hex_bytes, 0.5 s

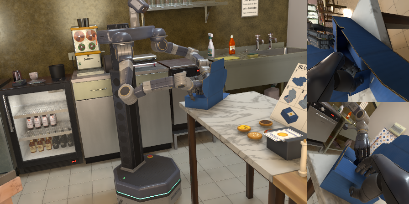R 216 442 1580, 25 91 35, 53 -42 74, 41, tips 16 22 124, 21 77 125, 4 80 125, -13 79 121, -28 87 109. L 359 472 1723, 59 73 -35, 62 -13 77, 0, tips 17 -42 124, 21 -55 127, 4 -50 123, -11 -45 119, -27 -50 109. Base. Camera 1335, -2 28 96, 100 8 0

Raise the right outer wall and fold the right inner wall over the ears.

80478E88398D7FC7EEA987FB7CB8108028008057FD7E7805800794801800800800800800800800800800FFF800800800800800800800800800800800800800800800800800800
